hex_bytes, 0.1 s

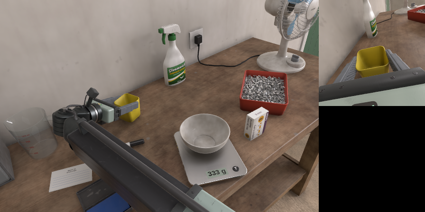R -178 501 702, 55 34 76, 81 -1 -58, 74. Camera 1462, -7 60 79, 99 11 0

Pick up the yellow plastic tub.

8938027C88008008007F4
